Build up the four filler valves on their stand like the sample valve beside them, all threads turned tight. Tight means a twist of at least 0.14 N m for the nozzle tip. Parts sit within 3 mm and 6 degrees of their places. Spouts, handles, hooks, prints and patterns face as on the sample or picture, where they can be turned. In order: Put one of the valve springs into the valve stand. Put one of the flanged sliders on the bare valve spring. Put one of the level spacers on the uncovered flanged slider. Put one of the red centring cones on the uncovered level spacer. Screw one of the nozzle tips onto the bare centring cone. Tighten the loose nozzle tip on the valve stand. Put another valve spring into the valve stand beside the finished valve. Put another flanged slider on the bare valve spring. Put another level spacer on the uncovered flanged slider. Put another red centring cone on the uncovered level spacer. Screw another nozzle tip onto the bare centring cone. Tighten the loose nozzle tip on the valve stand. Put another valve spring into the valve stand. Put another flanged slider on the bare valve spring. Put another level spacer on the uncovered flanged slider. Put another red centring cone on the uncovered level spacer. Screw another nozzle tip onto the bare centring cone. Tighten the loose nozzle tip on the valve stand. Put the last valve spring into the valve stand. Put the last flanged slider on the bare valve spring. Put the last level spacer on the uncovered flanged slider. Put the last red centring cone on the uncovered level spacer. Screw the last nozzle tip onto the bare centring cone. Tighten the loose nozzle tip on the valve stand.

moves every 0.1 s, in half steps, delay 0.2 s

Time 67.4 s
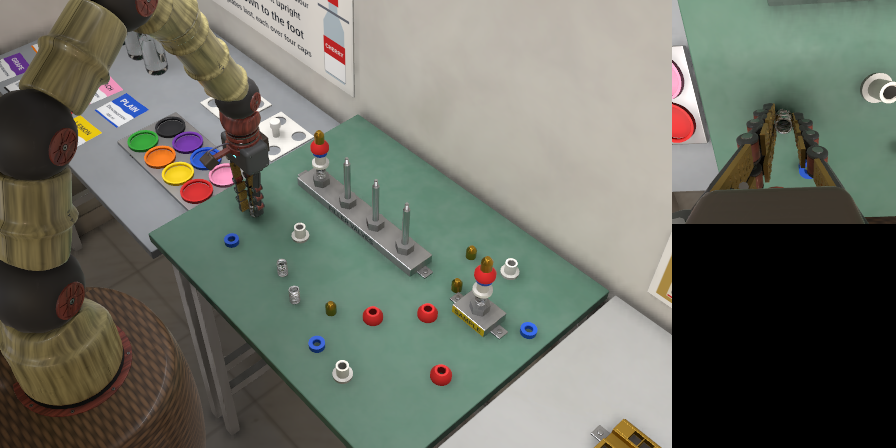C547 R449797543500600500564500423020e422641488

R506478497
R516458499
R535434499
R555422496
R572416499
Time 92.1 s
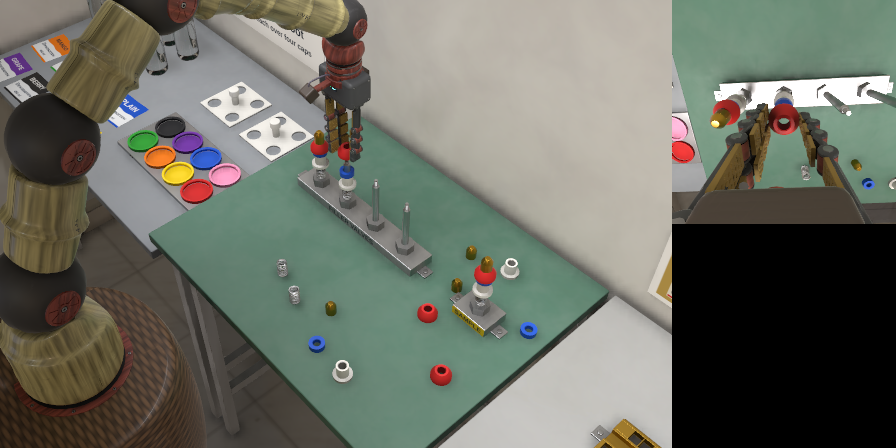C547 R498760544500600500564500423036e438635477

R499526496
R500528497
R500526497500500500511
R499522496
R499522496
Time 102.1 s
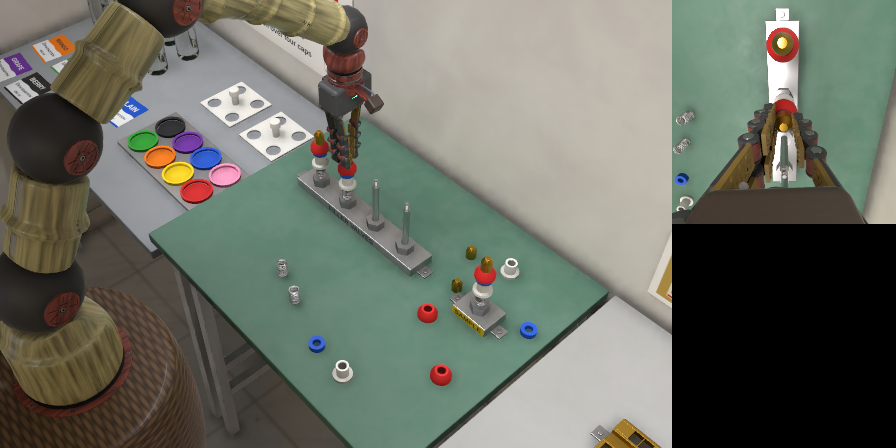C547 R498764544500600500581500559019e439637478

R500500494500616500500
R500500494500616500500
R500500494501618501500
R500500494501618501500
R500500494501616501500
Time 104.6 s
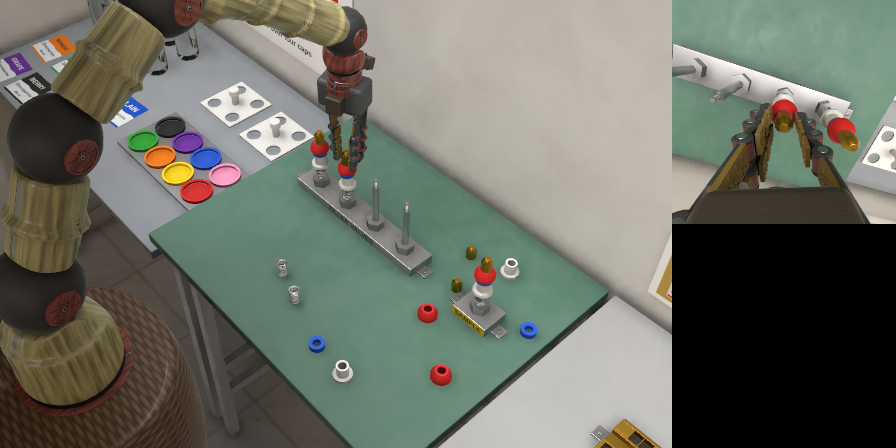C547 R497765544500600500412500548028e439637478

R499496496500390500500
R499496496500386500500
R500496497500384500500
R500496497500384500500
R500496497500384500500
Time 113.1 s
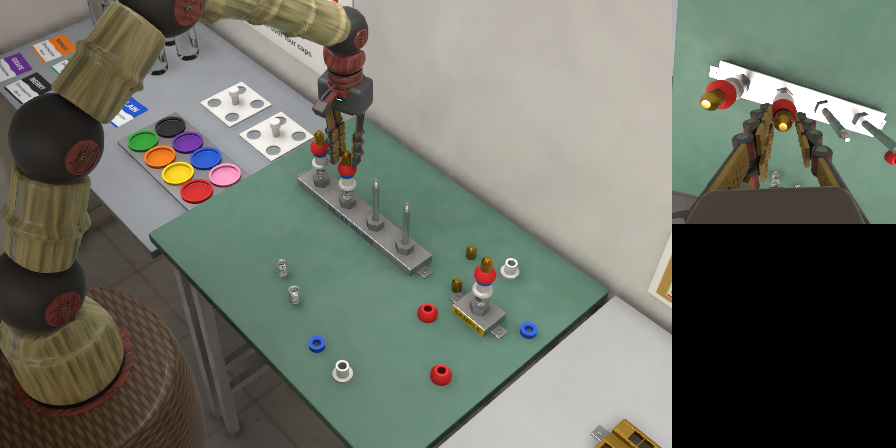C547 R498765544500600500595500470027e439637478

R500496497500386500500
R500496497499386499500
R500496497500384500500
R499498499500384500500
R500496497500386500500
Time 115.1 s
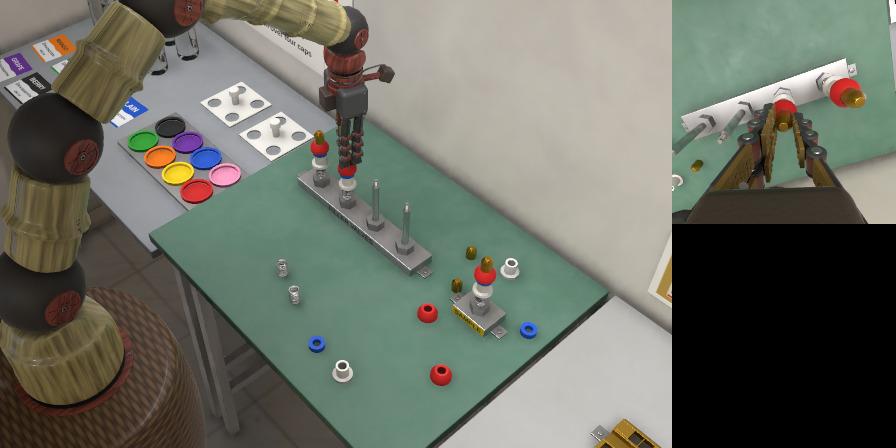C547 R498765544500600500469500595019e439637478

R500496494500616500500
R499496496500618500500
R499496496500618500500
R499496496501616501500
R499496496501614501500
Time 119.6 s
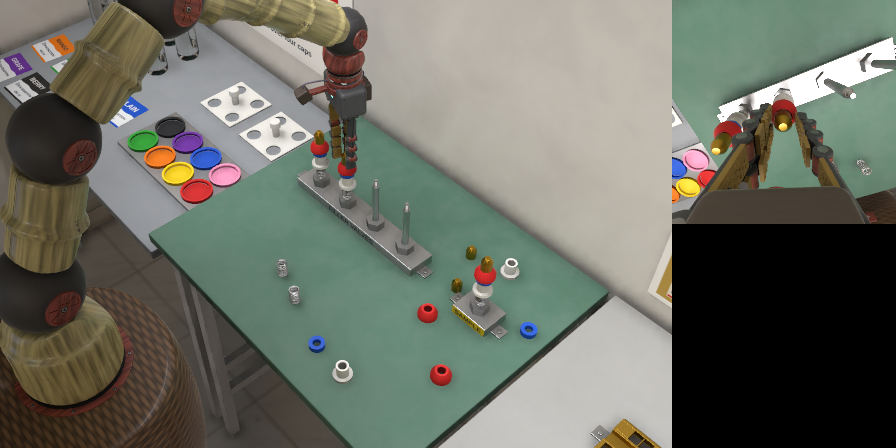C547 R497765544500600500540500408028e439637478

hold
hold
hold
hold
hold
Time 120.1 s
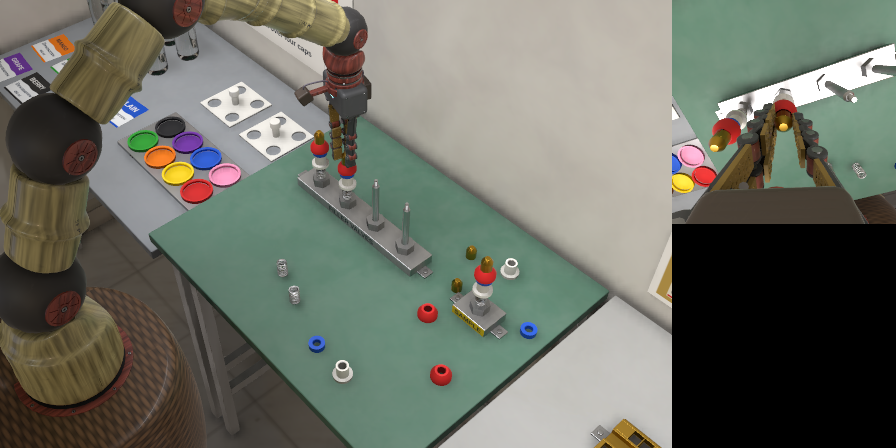C547 R497765544500600500541500409020e439637478

R500496497500548500500
R500494497501594501500
R500492497501614501500
R500490497503614500500
R500490497501614499500
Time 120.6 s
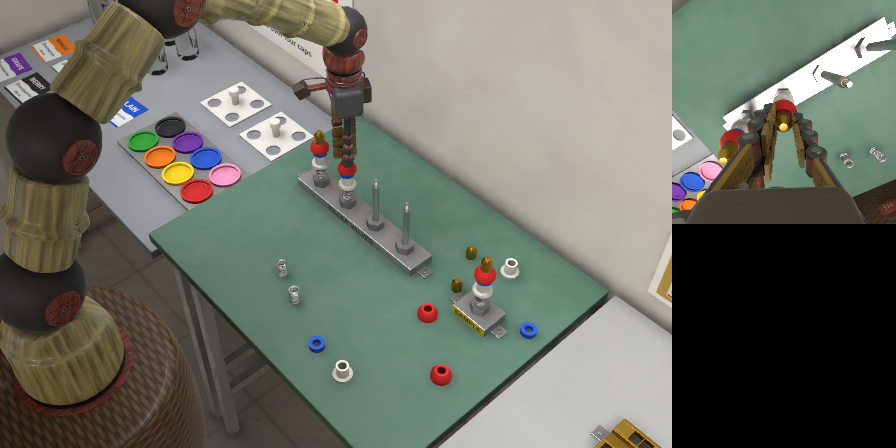C547 R497765544500600500499500400019e439637478

R500488497501614499500
R500488497501616499500
R500488497503616500500
R500490497501616501500
R501490496500618500500
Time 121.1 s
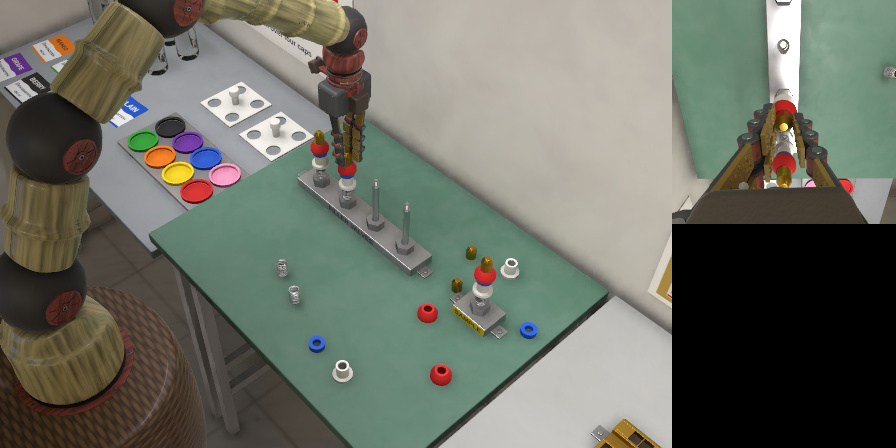C547 R497765544500600500414500449020e439637477

R500492497500618500500
R500492497501608499500
R501494496500570500500
R500494497499528499500
R500494497
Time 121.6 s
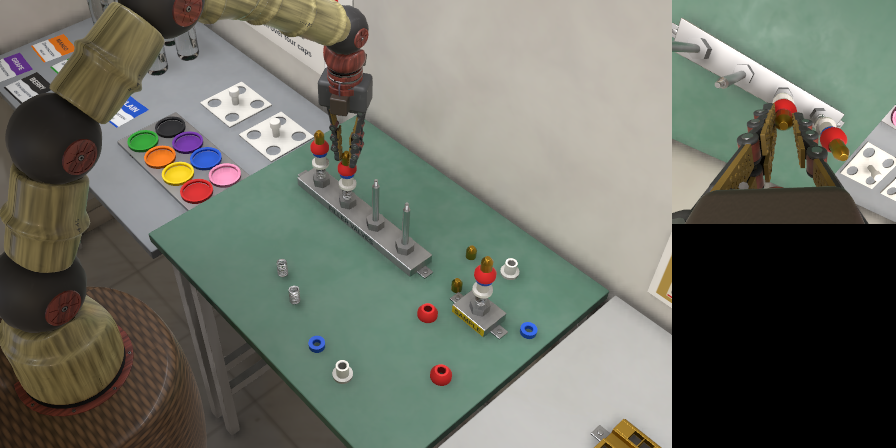C547 R497764544499600500407499537020e439637477

hold
R500494497501500499510
Re510500513
hold
hold
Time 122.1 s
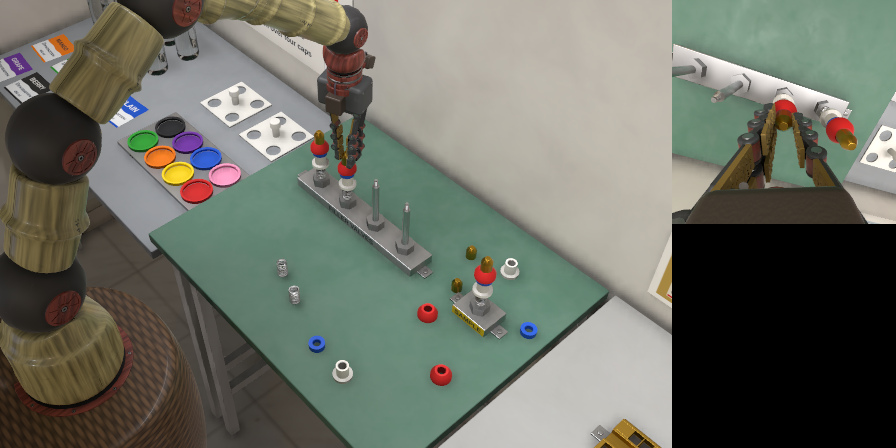C547 R497764544500600500413500548019e439637478

hold
hold
hold
hold
R499496496500500500508
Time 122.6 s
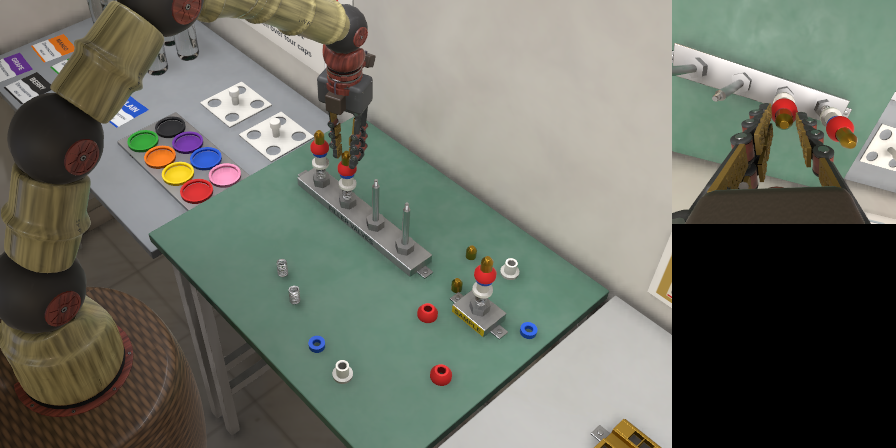C547 R498764544500600500413500548029e439636478

R499486496500498500500
R499474496500492500500
R494468489500478500500
R486470477500462500500
R472482460500442500500
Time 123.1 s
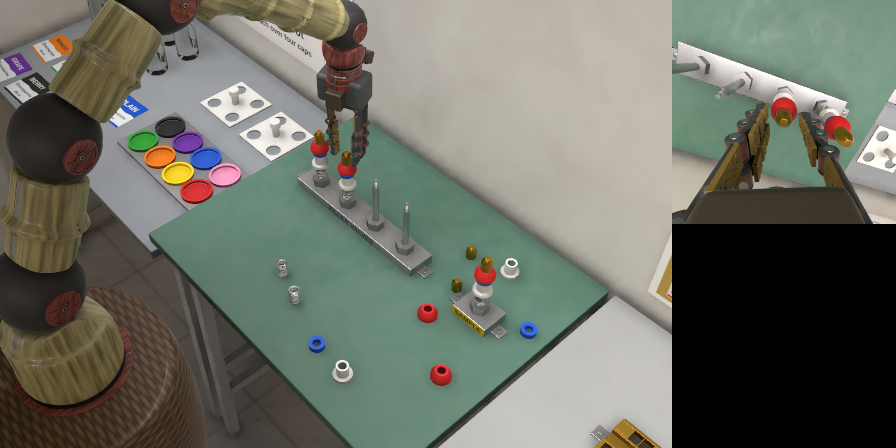C547 R497760544500600500409500542037e437634476

R459496445500426500500
R454510436500410500500
R454518433499400501500
R454526436497394500500
R455530437499390499500
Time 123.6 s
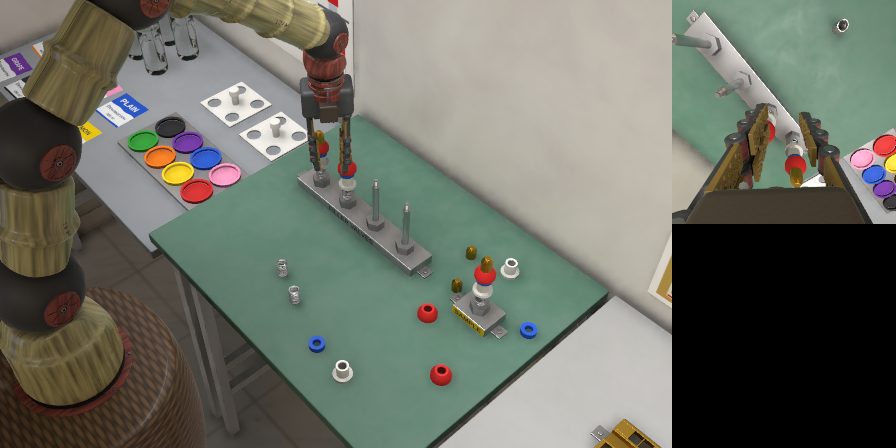C547 R487760531500600501404500473037e431627468

R455534440500386500500
R457536439499384501500
R458540440499386501500
R461542443500390500500
R461546443499396499500
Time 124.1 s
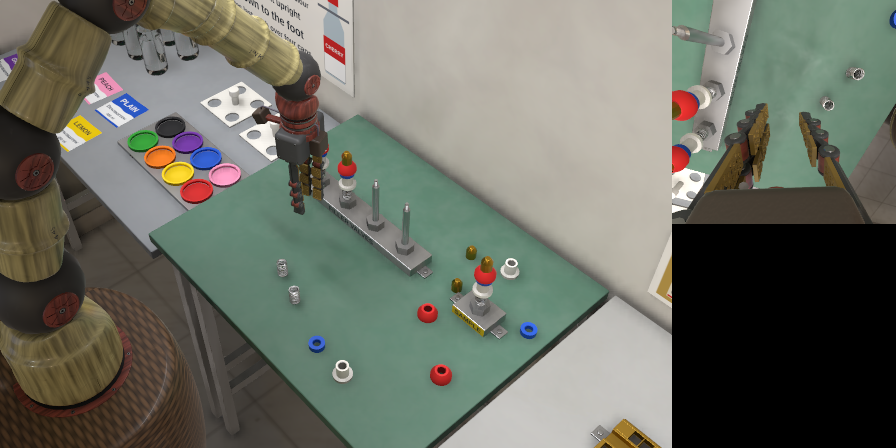C547 R476770515500600501472500404037e426625462

R462548447499402499500
R465552453500412500500
R472552460500426500500
R483542472500448500500
R490528484500470500500
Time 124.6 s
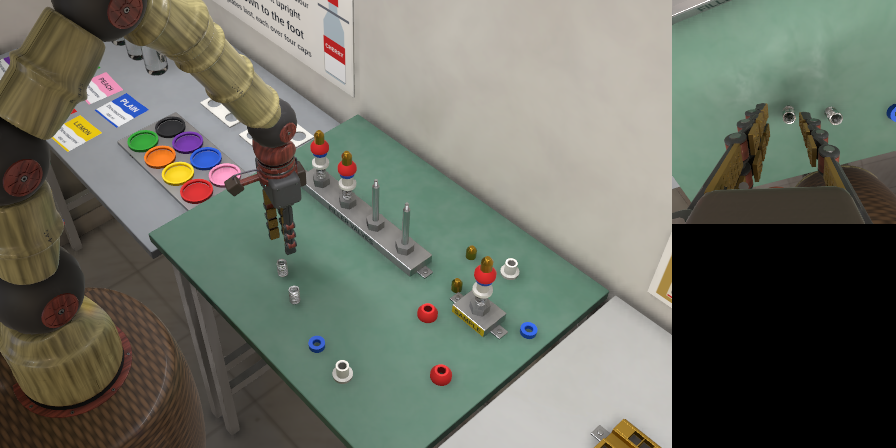C547 R466784503500600501553501415037e426627461

R497512494500486500500
hold
hold
hold
hold
hold
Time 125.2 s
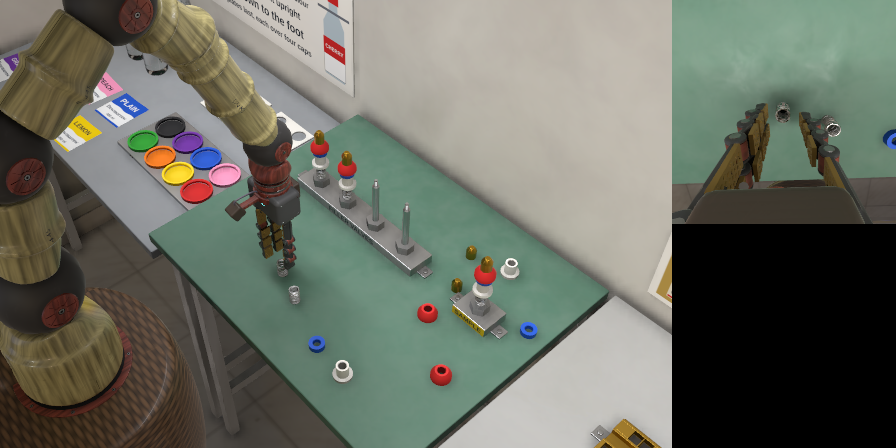C547 R465788501500600500565500424037e428629462

R499522499
R499546499500500500463
R499546499
R501526499
hold
hold
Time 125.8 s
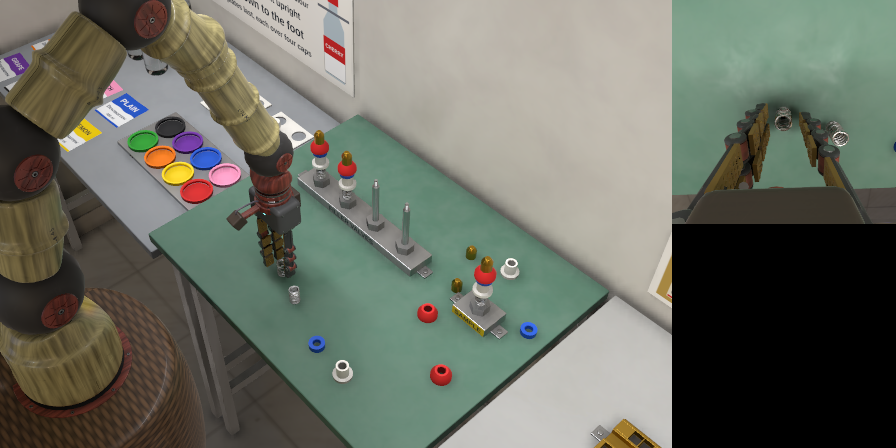C547 R465796502500600500564500424037e432633466

hold
hold
hold
hold
hold
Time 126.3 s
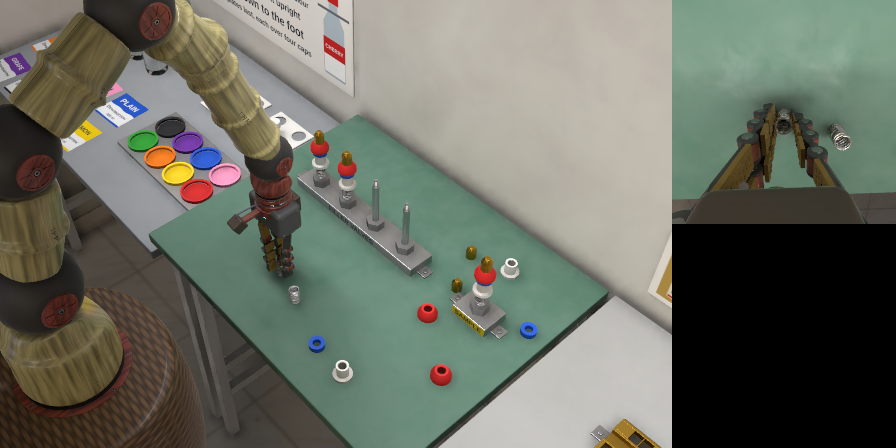C547 R465797502500600500564500424020e432634467

R504478501
R514458506
R534432517
R554422526
R569416536
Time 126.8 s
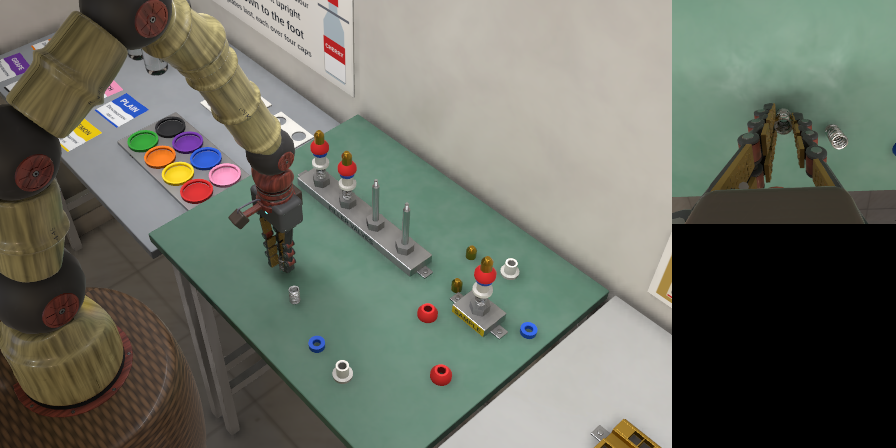C547 R467791503500600500565500424019e430631464

R572422539
R575424542
R577428542
R580432542
R580436542
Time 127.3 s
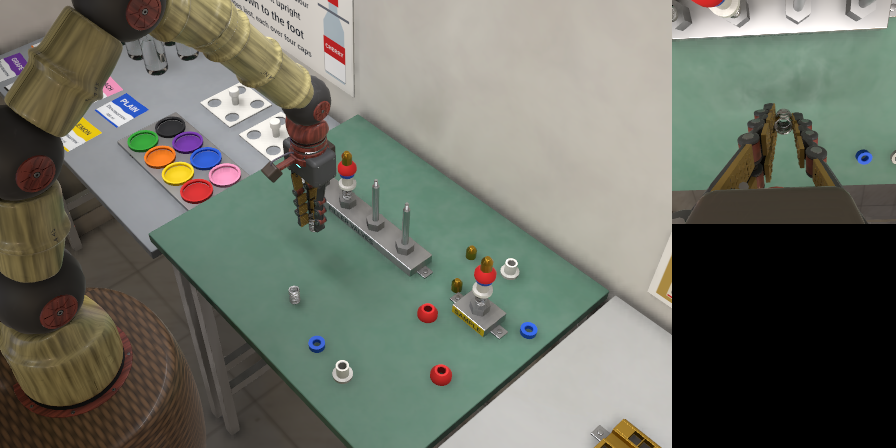C547 R485771513499600500564501424019e432627462

R583440545
R583446545
R569464536
R549478524
R523490512
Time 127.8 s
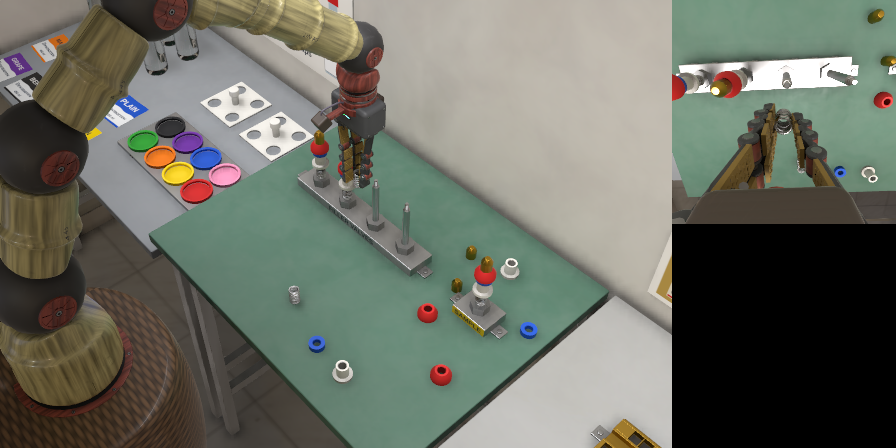C547 R507756525499600500564500424019e441631467

hold
hold
hold
R499506496
R496516496
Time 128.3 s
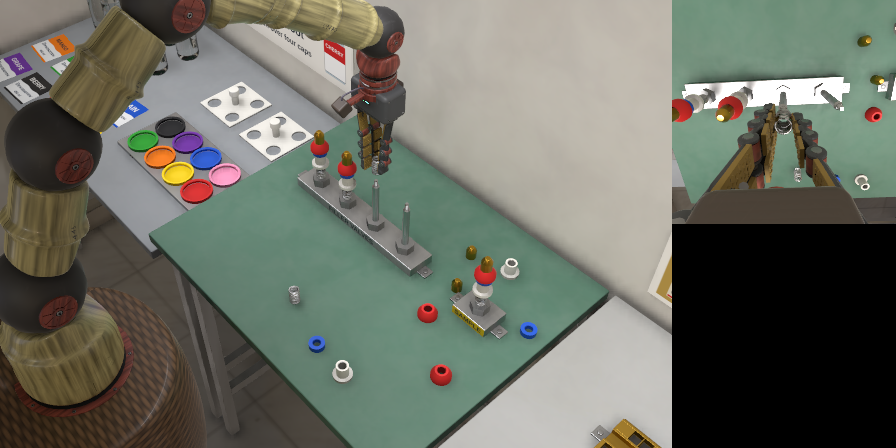C547 R511755528500600500564500424019e442632468

R496524496
R497526497
R500528497
R500530497
R500536497
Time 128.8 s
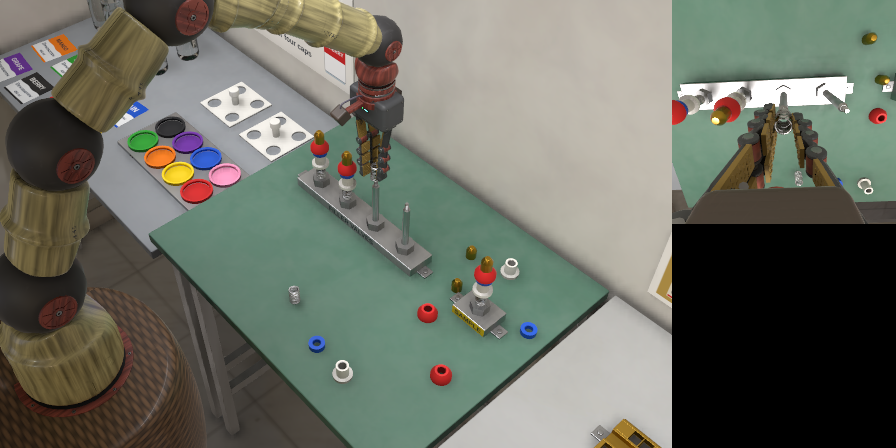C547 R511761528500600500564500424019e444635469

R499544496
R499558496
R499568496
R500572497
R500564497500500500511
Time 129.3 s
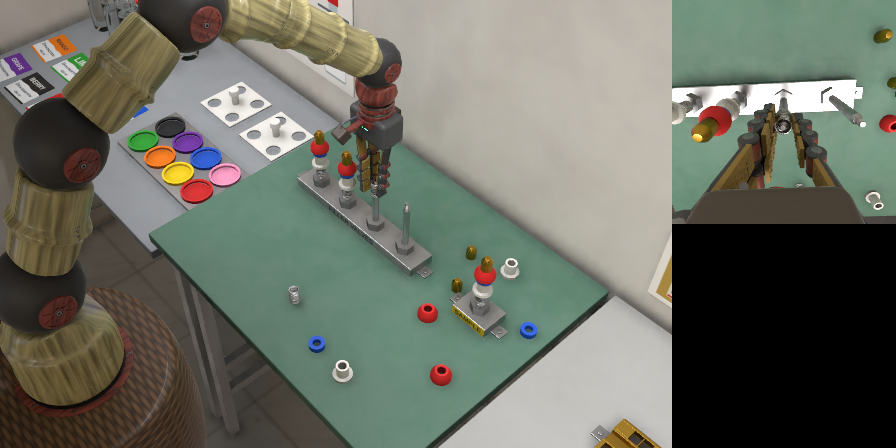C547 R511771528500600500564500424019e447639472

R499546496
R497526497
R497508497
hold
R500496497
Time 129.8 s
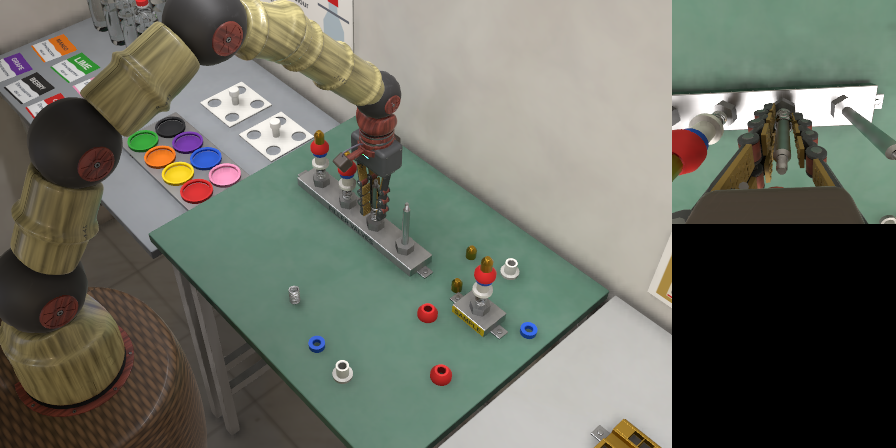C547 R511786528500600500564500424019e451646476

hold
hold
hold
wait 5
R499476496500500500513
R499452496
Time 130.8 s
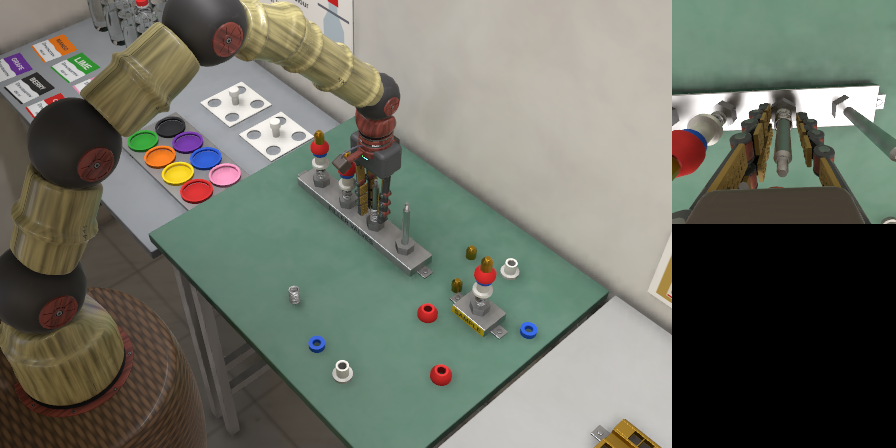C547 R511787528500600500564500424030e451647476

R500420497
R499404496
R500400497
R497416489
R492448458
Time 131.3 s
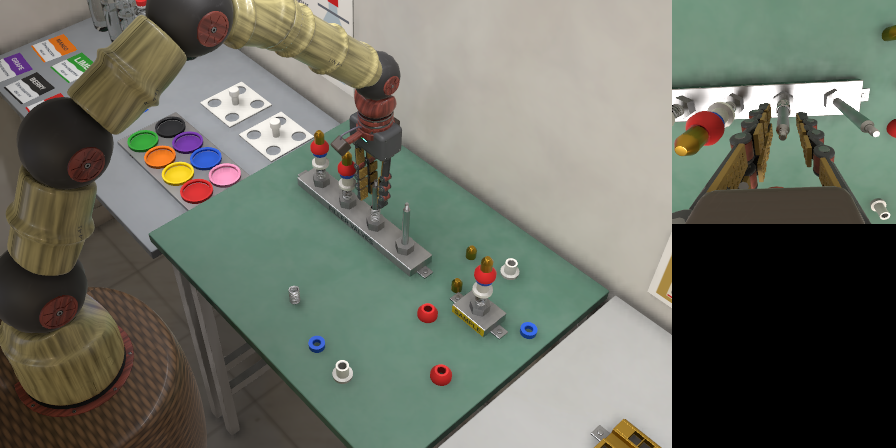C547 R511770527500600501564500424030e445637470

R488476425
R481492401
R480496391
R478500390
R480504391
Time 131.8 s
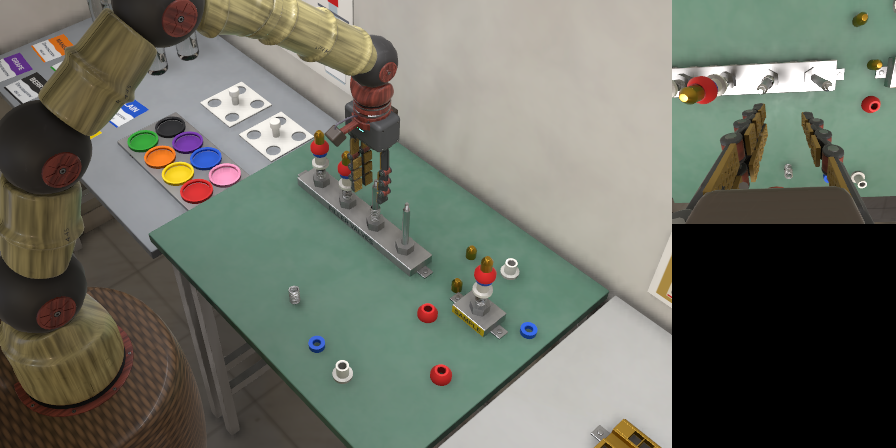C547 R508761515500600501564501424043e440630461

R478510392
R478512392
R478518392
R480522394
R480530397
